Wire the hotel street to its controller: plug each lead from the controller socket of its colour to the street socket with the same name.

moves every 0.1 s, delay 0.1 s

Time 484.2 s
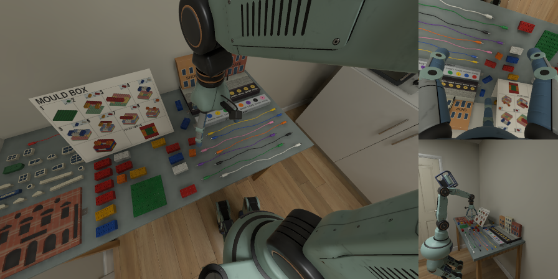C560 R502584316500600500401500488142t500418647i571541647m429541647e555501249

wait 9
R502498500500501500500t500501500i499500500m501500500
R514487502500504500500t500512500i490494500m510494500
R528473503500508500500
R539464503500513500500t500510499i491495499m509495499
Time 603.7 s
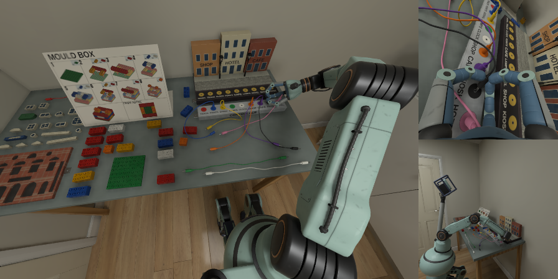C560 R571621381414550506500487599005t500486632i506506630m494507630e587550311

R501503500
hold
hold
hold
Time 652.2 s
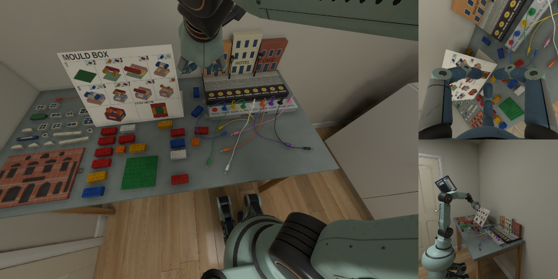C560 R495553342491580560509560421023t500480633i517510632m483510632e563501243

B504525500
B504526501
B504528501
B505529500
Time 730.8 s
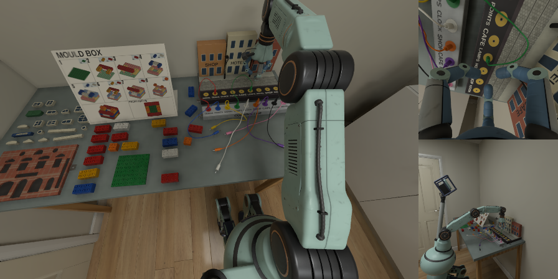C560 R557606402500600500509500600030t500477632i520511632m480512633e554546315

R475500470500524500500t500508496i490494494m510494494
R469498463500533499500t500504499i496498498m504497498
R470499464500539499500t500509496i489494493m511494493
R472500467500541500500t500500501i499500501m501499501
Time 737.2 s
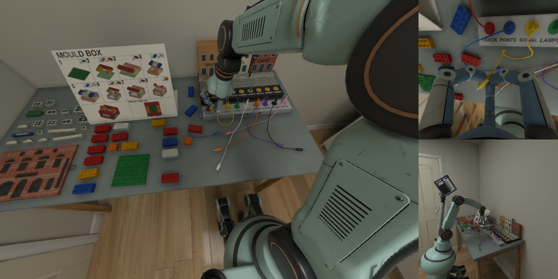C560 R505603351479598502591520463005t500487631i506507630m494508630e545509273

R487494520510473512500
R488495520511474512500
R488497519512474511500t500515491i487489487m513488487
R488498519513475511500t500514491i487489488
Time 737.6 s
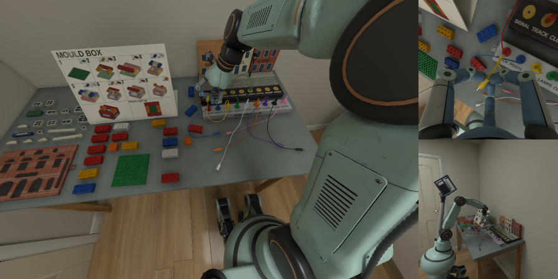C560 R499599359462592503592538506005t500487631i506507630m494508630e545512278

R489498519515475511500t500512493i490491491m510490490
R490497519516476511500t500513492i488490489m512489488
R490497521517476511500
R491499522518476511500
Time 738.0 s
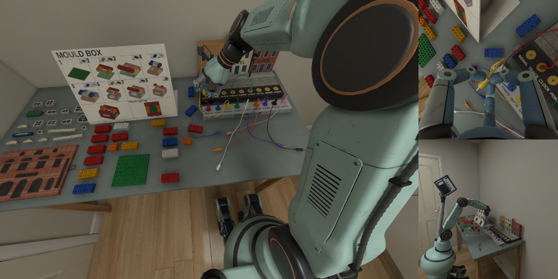C560 R494598367447584505576545547005t500487632i506507630m494508631e545515284

R493499522518478510500t500514491i487489488m513488487
R495499523520479510500t500516490i486488486m514487485
R496500524521479511500t500516489
R498501526521480511500i485488484m515486483
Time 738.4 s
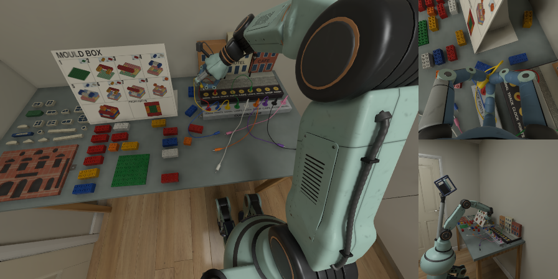C560 R490597377433574506548537580005t500488632i506507630m494508631e545521293

R500502528522482510500m515486484
R501507529523483510500t500514490i487489487m513488486
R501514528524483510500t500513492i489490489m511489488
R501528522521486509500t500514490i487489487m513488486
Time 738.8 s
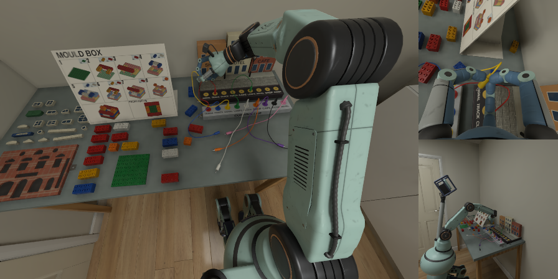C560 R490598389421560507518512598005t500488632i506507630m494508631e547531303

R500540514518490507500t500513492i488490489m511488488
R500542507511494504500t500512492i489490490m511489489
R500535502t500513492
R500523500501500500500t500514491i488489488m512488488
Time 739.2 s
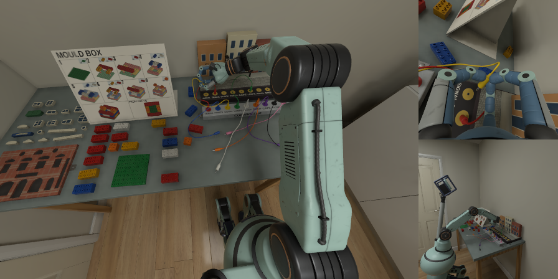C560 R490612396414550508502489599005t500487632i506507630m494508631e548543313

R500512500
R500505500
R500503500
Rt500513492i488490489
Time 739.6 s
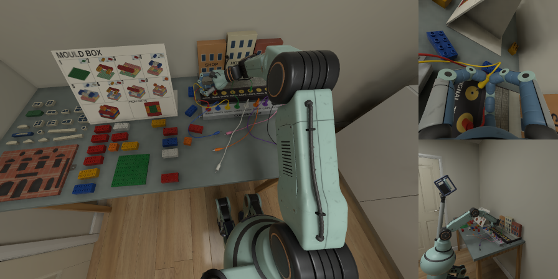C560 R490619396414550508502488599005t500488632i506507631m494508631e548546315

hold
hold
R503502497m511489489
R505504495
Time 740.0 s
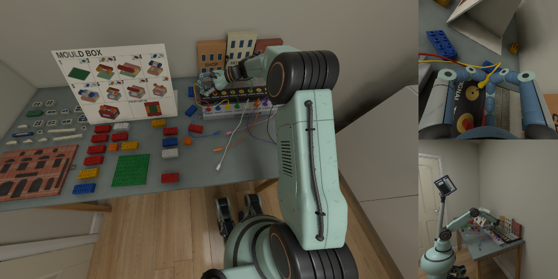C560 R490619396414550508502488599005t500487632i506507631m494508631e548546315

R504504497i489490490
R501503500
R500503501
R500502500
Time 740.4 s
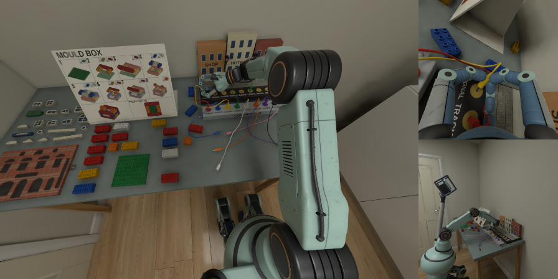C560 R491621395414550508502488599005t500487632i506507631m494508631e549546315

R501503500
R501503500
Rt500512493m510489490
Rt500513492i488490489m511488489
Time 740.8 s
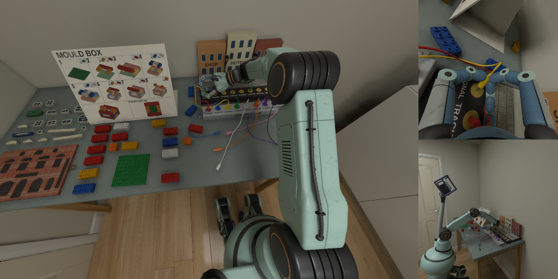C560 R491622395414550508502488599005t500488632i506507631m494509631e549546315

Rt500515490i487489487m513488486
Rt500514491m512488487
R501502500i488490489m511488489
R503502500t500512492i489490490m510489489
R506501500499500499500t500511493i490491491m509490491
R508501500498501497500i491491491m508490491
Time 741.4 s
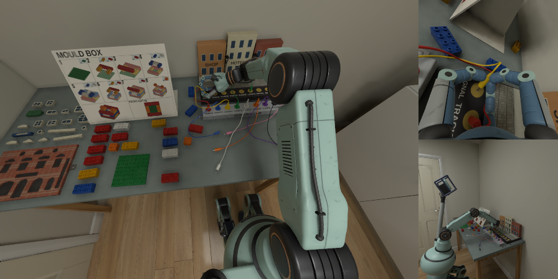C560 R491622395414550508502488599005t500488632i506507631m494509632e549546315

R509502500498501495500t500511494i491491492m507490492
R509503500498500493500
R509504500499500491500i490492492
R509505501499501489500
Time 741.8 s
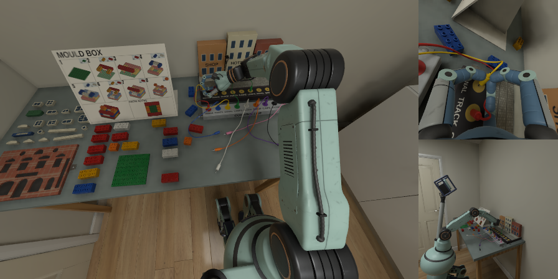C560 R494621395417556507502490599006t500487633i508507632m496509632e549545314

R506503500499500488500t500511493i490492492
R503502500499499488500
R501502501500499488500i491492493m505490493
R500503501500499490500
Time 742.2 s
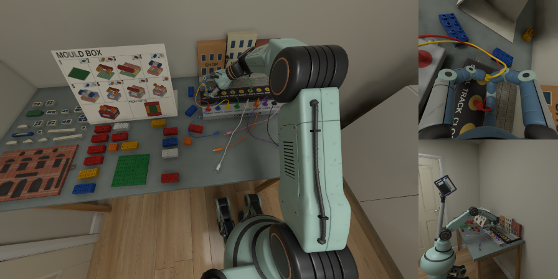C560 R497622395427569506500491600006t500487634i508507631m496509632e548542313

R500503500500500492500
R500504500500500495500i491493494
hold
hold
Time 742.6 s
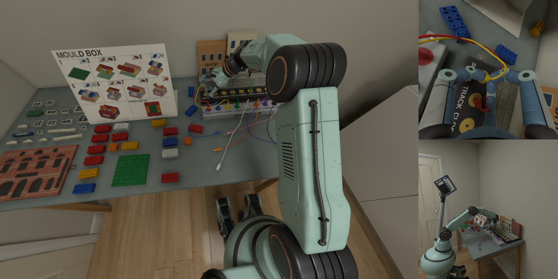C560 R497623395436576506498491600006t500487634i508507631m496509632e545541312

R501502500t500511493i492493494m505491493
R501501500499500499500t500507495i495495496m502493495
R500500500499500496500t500501497i502499499m495497499
R500500500499500491500t500497498i507502501m490500500
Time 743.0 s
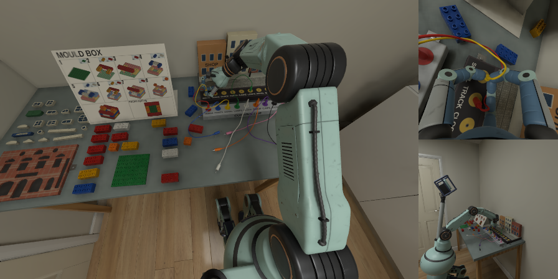C560 R497623395436577506498491600006t500487634i508507631m496509632e545541312

R498498499498500481500t500496499i508502502m489500501
R497496499498499472500i508502503m491501502
R496494500497499466500i504501501m494500501
R497493501497500465500i501500500m496499501
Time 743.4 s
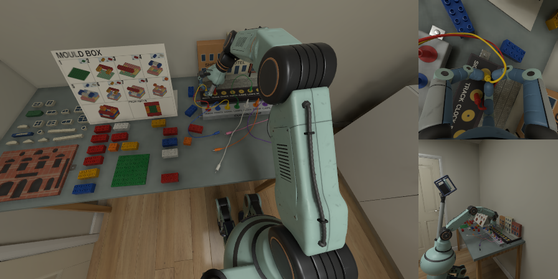C560 R497622394458591503496494600018t500483632i515508632m486509632e539541311

R498493502498501471500i499500500
R498494501499501481500t500501500i499500500
R499497500500501490500t500501500m502500500
Rm503500500
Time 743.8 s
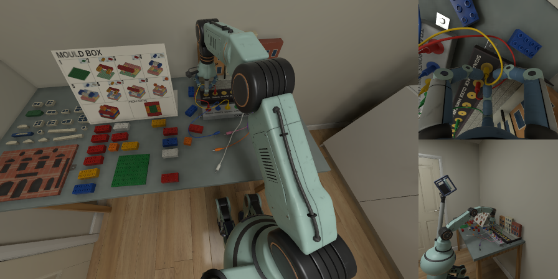C560 R497620395497600500495500600021t500482633i515509633m482508633e528550313

hold
hold
R500501499t500505500i495497500m505498500
R500503499
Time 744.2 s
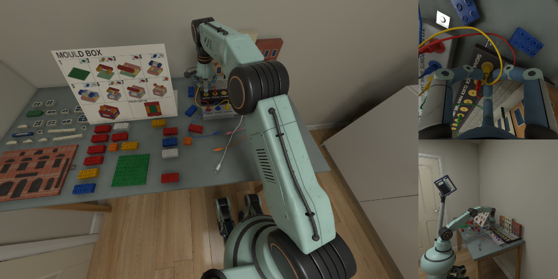C560 R497620395500600500496500600018t500483633i515509633m485508633e527551313

Rm505497500
R501502500t500504500i495497500m505497500
R501503500t500504500i495497500m505497500
R500504500t500504500i495497499m505497499
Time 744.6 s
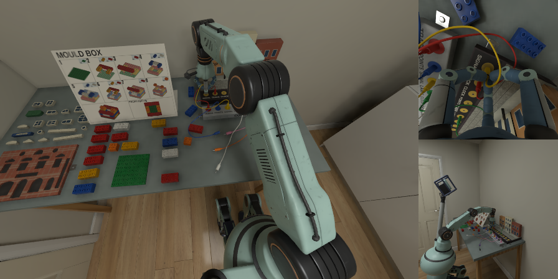C560 R497621395500600500496500600005t500489633i509505633m491505633e527551313

R500508500499499500500t500499500i495497500m500500499
R500512500t500504497i494497496m506496496
R500515500
R500515500t500505498m506496497
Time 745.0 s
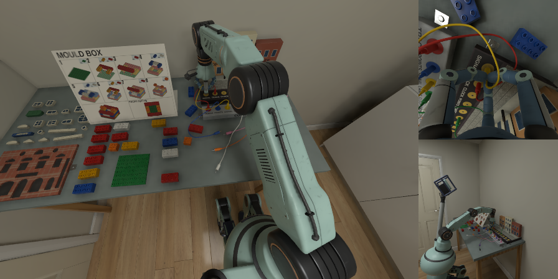C560 R497622395500600500495500600002t500490632i506503632m492505632e527551314

R501514500t500505498i495497496m507496496
R501515500
Rt500506498i493496496m508495496
Rt500506498i492495496m509494496
Ri492494495m510493495
Rt500507497i491494494m510493494
R501513501
R501506501t500508496i490493493m512492493
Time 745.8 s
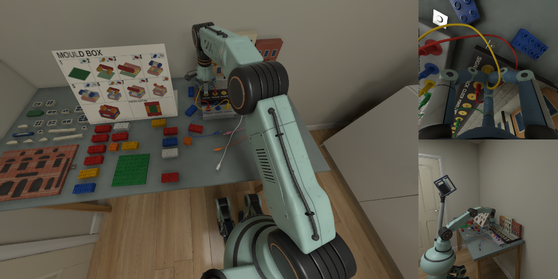C560 R497623395500600501495499600002t500490631i506504631m492506631e527551314

R501500501
R501499500t500509495i488493491m513492491
hold
Rt500511493i487493489m514491489
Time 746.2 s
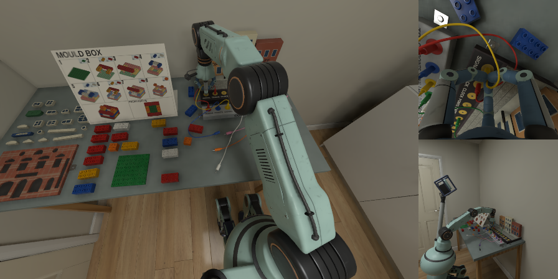C560 R497622395500600500495500600001t500490632i506504632m492505632e527552314

Ri486492488m514491488
hold
Rt500505495i492495492m509494492
Rt500495499i504502497m497501497
Rt500487502i512507500m489505500
R500499500t500486502i514508501m487507501
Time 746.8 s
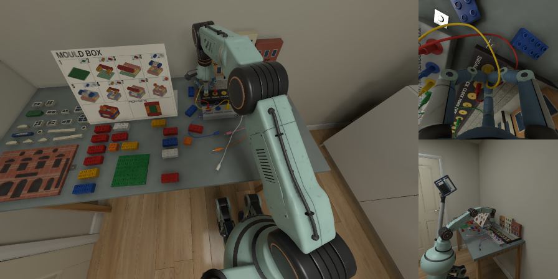C560 R497622394500600500495500600004t500488631i507504630m492505631e527552314

Rt500491501
Rt500497499i505503501m495503501
Rt500500499
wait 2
R500499500
R500496500
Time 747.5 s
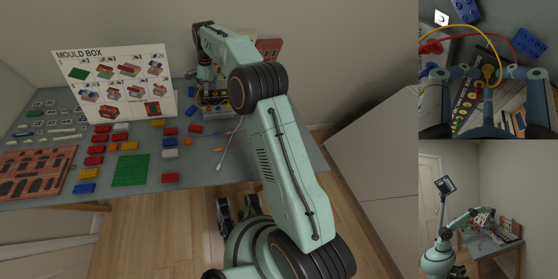C560 R497622395500600500495500600030t500477632i520511632m480512633e527552314

R500492500
R500485500
R500479500
R500474500
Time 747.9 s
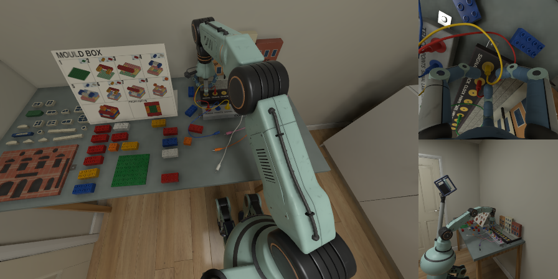C560 R497618395500600500495500600030t500477632i520511632m480512633e527551313

R500472501
R500478500
R500486500
R500493500
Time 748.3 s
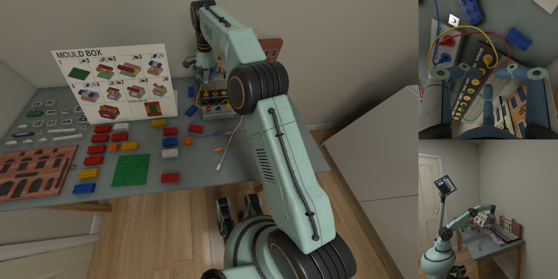C560 R497607395500600500495500600030t500477632i520512632m480512633e527551313

hold
hold
hold
R503500483500507500500t500503499i497498498m503498498
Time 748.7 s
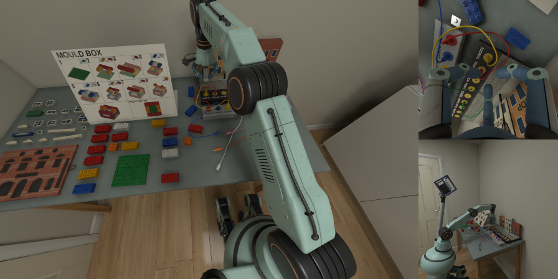C560 R497606395500600500495500600030t500477632i520512632m480512633e527552314

R505500466500514500500t500502500i499499500m501499500
R508498451501520500500t500505498i494496497m506496497
R509499446500526500500t500511494i486492491m514492491
R509500442500532500500t500501500i499499500m502499500
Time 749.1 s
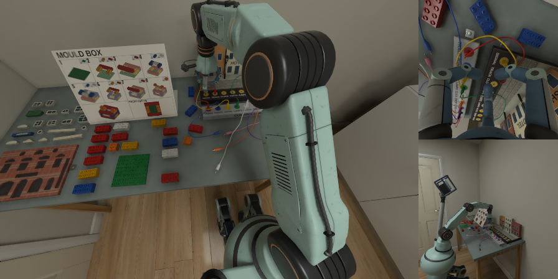C560 R499606379500600501518499598021t500481631i516509631m484509631e531533302

R509501441499536500500t500497503i504502504m496502504
R509500441499539500500m493504505
R510500443499540500500
R510500442499542500500
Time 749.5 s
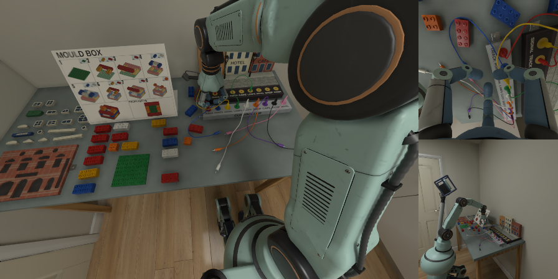C560 R503606354500600501567499574022t500481633i516509632m484509632e538515282

R509500443499542500500
R509500443499541499500
R509501443498541499500
R509502442499539500500
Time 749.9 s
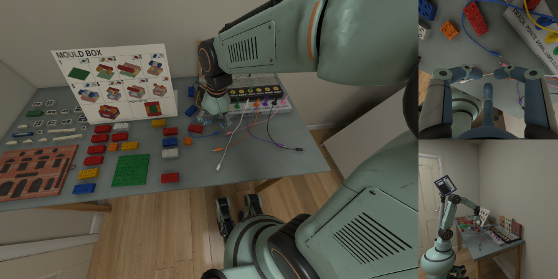C560 R507606329500600501598500522023t500481633i517509633m483510632e546506264

R509504443499536500500
R509514447499532500500
R508526456499527500500
R505529467499519500500
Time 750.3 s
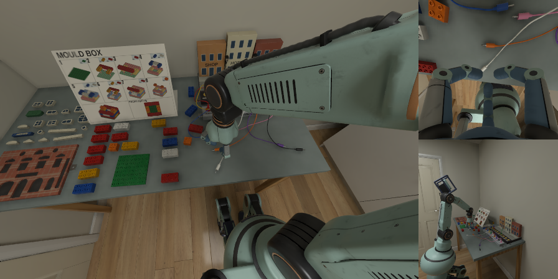C560 R511610306500600501596500471023t500481633i517509633m483510632e555501248

R503527476499511500500
R502520487
R501514495
R500509499500500500500
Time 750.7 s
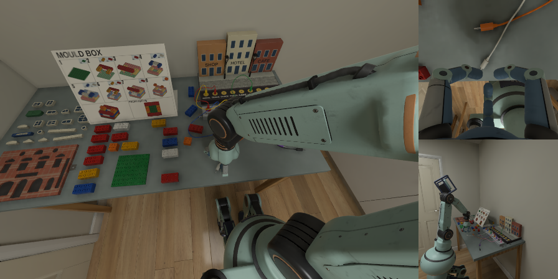C560 R512621297500600500591500458023t500481633i517509633m483510632e556501247

R500506500
hold
hold
R500507501500501500500
